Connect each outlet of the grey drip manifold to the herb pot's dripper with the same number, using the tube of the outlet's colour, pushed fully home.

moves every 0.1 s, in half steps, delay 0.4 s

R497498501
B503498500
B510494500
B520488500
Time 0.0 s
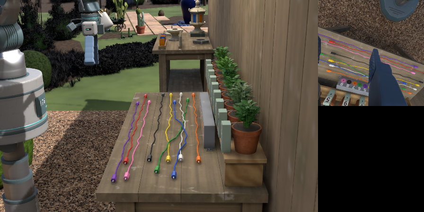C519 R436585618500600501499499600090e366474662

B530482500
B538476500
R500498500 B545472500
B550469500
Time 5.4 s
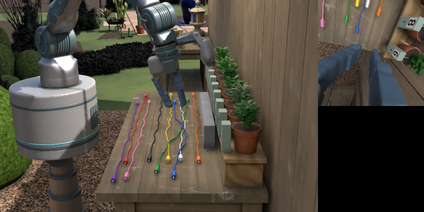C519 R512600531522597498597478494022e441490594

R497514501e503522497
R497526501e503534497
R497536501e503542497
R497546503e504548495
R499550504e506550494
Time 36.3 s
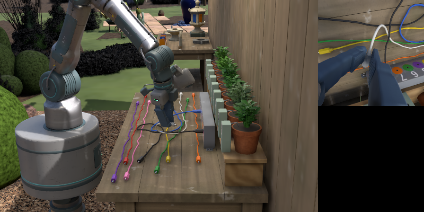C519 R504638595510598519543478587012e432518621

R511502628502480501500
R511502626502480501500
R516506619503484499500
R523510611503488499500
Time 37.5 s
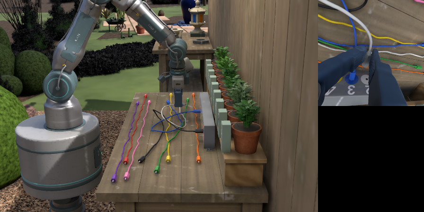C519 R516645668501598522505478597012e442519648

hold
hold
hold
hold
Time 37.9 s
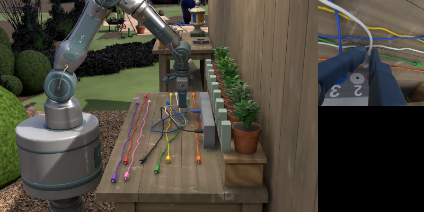C519 R520648675501597522506478597012e447523651

R499498497
hold
R499498497
hold
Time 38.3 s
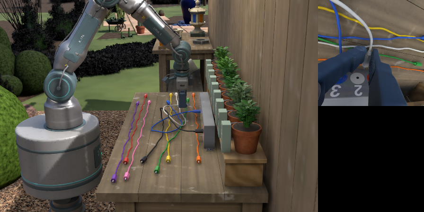C519 R520648674501597523506477597012e447522651

hold
hold
R509504497
R523508493
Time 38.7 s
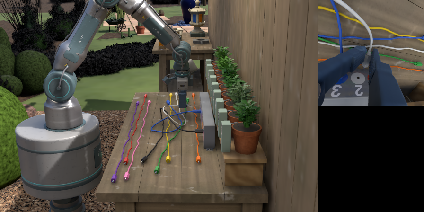C519 R520648674501597522506477597012e447523651

R530512493
R530508493
R527504496
R524500497
R520500498
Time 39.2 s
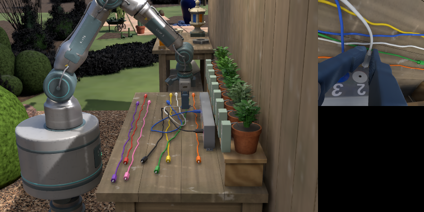C519 R524649673501597523506477597012e450524651

R513498498
R511496499
R513498498
R520498498
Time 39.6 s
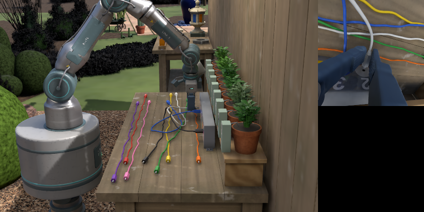C519 R530651672501597522506478597012e455528650

R524498497
R528498497
R535498497
hold
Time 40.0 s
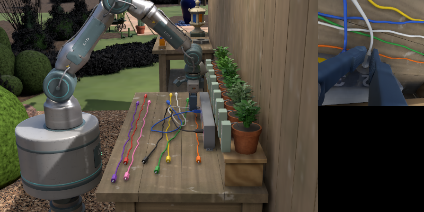C519 R532651673500597522506478597012e457529651

hold
R518498497
R507498498
R501498498
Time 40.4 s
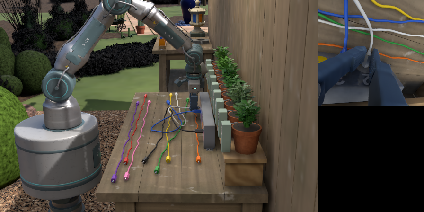C519 R533651672501597523504477597012e458530650

R498498499
R496498499
hold
hold
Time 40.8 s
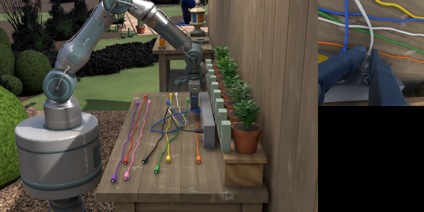C519 R533651672502597523504477597012e457529650

hold
R494496498
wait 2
R494496498499502502510
hold
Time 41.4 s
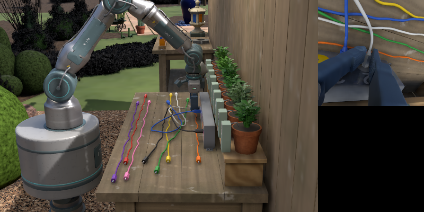C519 R533651672502597522505478597012e457529650

R492494499
R492492499
R489482501
R482470505
R467456517500494500500
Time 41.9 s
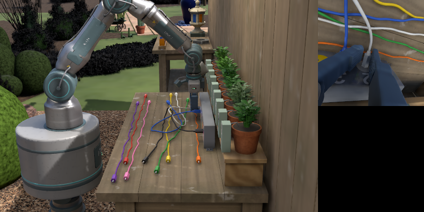C519 R533651672502597522505478597022e456528651

R457450530500490500500
R446450550500482500500
R438456568500474500500
R431466583501462503500
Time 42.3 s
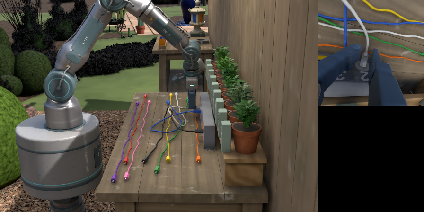C519 R528645674501597522504478597022e451525651

R427476590501454503500
R426488591499446502500
R424494591500440500500
R428498590502440501500
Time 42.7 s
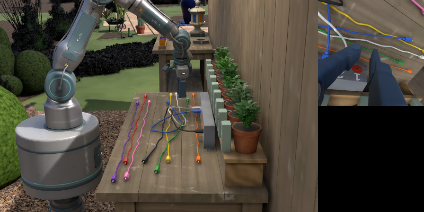C519 R517636685499598522489478597022e442520654

R430500586501440503500
R432504585501440503500
R432504585501440503500
R432502585501440503500
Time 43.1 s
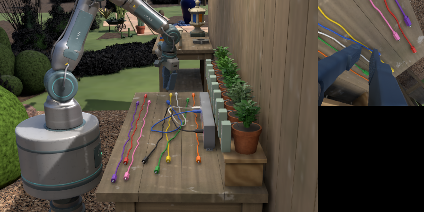C519 R499634707489598518447479582022e435518663

R434504586502440501500
R443512584502444501500
R456518584501452503500
R471524575501462503500
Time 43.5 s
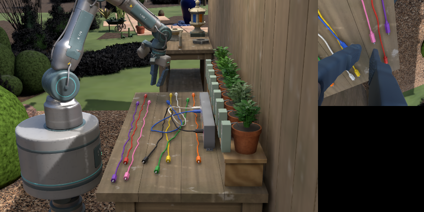C519 R487635723482598512419478555022e433519670

R484526562502472501500
R491522546502480501500
R496516530502488501500
R499508515
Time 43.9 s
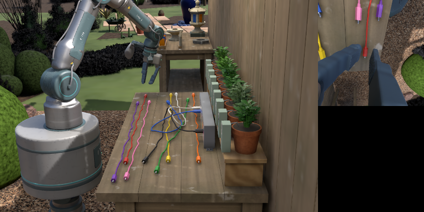C519 R475639742478597504404478519022e433522681

hold
hold
hold
R497512491
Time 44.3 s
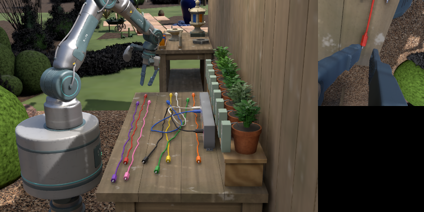C519 R474644751477597501403477506022e436528690

R494528479
R492540472
R492544472
R494540479
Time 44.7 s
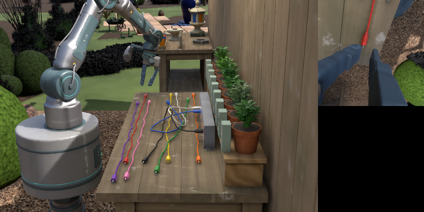C519 R474645751477597501403477507022e436528690

R497534489
R498526493
R497518497
R498508499
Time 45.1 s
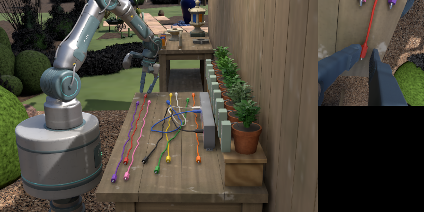C519 R473653746477597501403477507022e438529691

hold
R496502499500500500479
hold
hold
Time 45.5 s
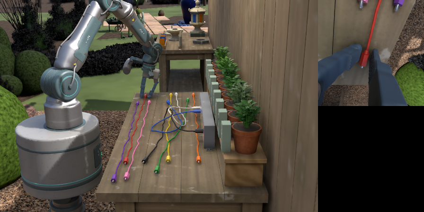C519 R473658745477597502403477507022e440531692

hold
hold
hold
hold
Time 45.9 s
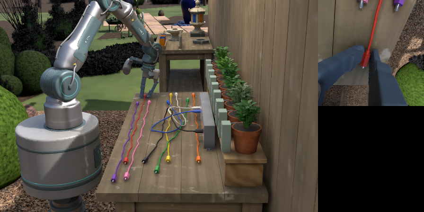C519 R473658745478597501403478507013e439531692

hold
R496484499
R499464497500502500500
R509442492500510500500
R519432487500520500500
R536432480502536501500
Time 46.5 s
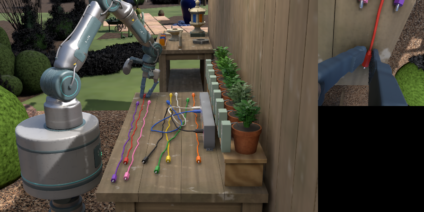C519 R473658745477597501403477507012e440531692

R550436474500548500500
R559438469500556500500
R561436467500558500500
R562434466500560500500
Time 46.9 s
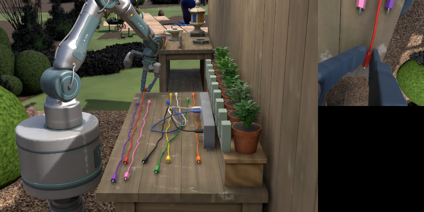C519 R476646743478597504404477518012e437526685

R564436466501560498500
R563442462501560498500
R560450452500562500500
R555468434498562499500
